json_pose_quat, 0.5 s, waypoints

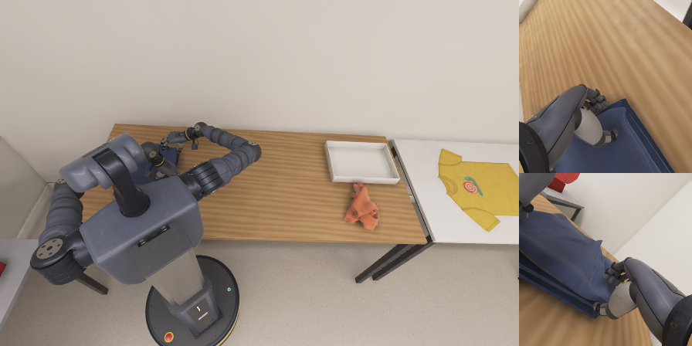R 551 -285 62, 23 29 -93, 53 76 37, 50, tips 15 14 125, 21 79 126, 4 80 125, -13 80 122, -28 82 109. L 385 -167 62, 23 29 -93, 53 76 37, 51, tips 15 -14 124, 21 -80 126, 4 -80 125, -13 -80 122, -27 -82 109. Base. Camera -426 -2 1152, 43 -42 -80, -63 -78 7
{"right": {"position": [0.551, -0.285, 0.062], "rotation": [0.069, 0.295, 0.936, 0.177], "gripper": 0.050, "thumb": [0.015, 0.014, 0.125], "index": [0.021, 0.079, 0.126], "middle": [0.004, 0.080, 0.125], "ring": [-0.013, 0.080, 0.122], "little": [-0.028, 0.082, 0.109]}, "left": {"position": [0.385, -0.167, 0.062], "rotation": [0.068, 0.297, 0.936, 0.178], "gripper": 0.051, "thumb": [0.015, -0.014, 0.124], "index": [0.021, -0.080, 0.126], "middle": [0.004, -0.080, 0.125], "ring": [-0.013, -0.080, 0.122], "little": [-0.027, -0.082, 0.109]}, "base": [0.000, 0.000, 0.000]}

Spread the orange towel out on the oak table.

{"right": {"position": [0.478, -0.342, 0.164], "rotation": [0.023, 0.305, 0.950, 0.064]}, "left": {"position": [0.360, -0.168, 0.165], "rotation": [0.026, 0.292, 0.954, 0.064]}}
